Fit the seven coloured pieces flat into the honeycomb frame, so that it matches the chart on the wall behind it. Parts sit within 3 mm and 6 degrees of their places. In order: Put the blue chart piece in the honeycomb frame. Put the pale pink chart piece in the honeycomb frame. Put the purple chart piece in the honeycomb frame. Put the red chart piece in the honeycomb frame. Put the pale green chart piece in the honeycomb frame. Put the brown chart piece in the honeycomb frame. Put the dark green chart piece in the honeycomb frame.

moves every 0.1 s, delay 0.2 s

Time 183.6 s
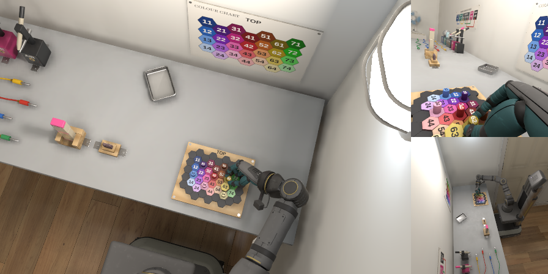C573 R525824320441579487457482589003t514528605i513549605m506537555e522799240

R501502499500499499500
R501501499499500497500
R500501500496500494500
R498501501494500492500
R498502502493500491500
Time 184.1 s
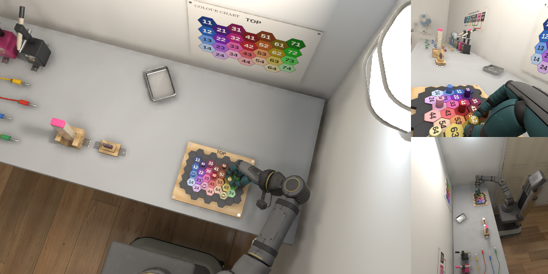C573 R525826319443581485453483586003t513528604i513550605m506537555e522799242

R498502502493500491500
R498502502494500492500
R498502502495500494500
R499502501
hold
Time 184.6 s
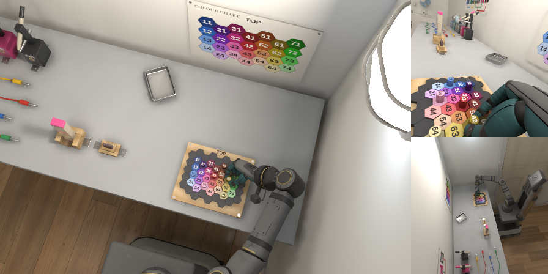C573 R524827320454586476451498587002t513528604i513550605m506537555e518795244

Rt499506498
hold
hold
R500501500501501500500
R500502500t500504499i501495499
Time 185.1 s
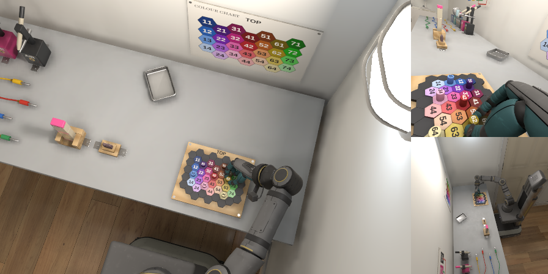C573 R524827320455586475451500587002t513528604i513550605m506537555e518795244

Rt500501500i500498500
R500500500t500499500i500501500
Rt500499500
Rt500498500i500502500
Rt500497500i500502500
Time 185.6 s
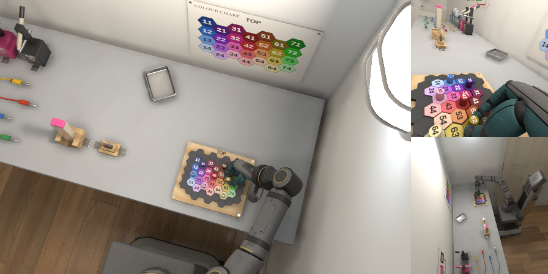C573 R524828320455586476452499588004t513527604i513551606m506537555e518795244

Rt500496500i500505500m500500501
Rt500496500m500500504
hold
Rm500500504
R500496501t500497500i500503500m500499503
